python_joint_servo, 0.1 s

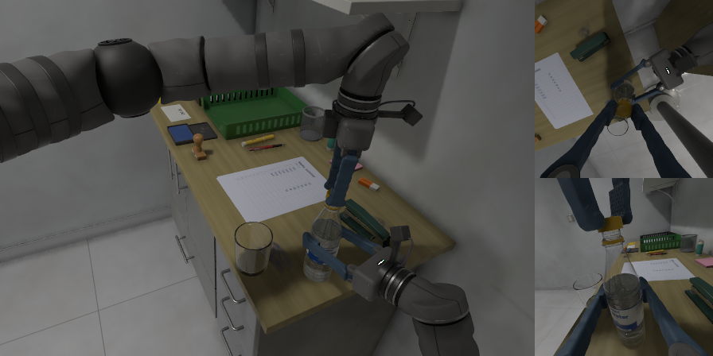R joints 37 21 -40 71 -82 58 -96, 637 13 110, 25 95 -17, 97 -26 0, 52. L joints 88 6 -78 59 -141 123 132, 634 6 230, 1 0 -100, -85 -53 -1, 29. Camera 150 -162 619, 67 44 -60, 59 -80 8
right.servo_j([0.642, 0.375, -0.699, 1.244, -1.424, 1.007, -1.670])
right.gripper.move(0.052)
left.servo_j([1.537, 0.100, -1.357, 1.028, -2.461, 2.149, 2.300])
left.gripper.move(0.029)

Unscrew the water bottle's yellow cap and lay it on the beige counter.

right.servo_j([0.643, 0.376, -0.701, 1.246, -1.426, 1.006, -1.663])
right.gripper.move(0.050)
left.servo_j([1.552, 0.098, -1.359, 1.022, -2.454, 2.160, 2.297])
left.gripper.move(0.022)
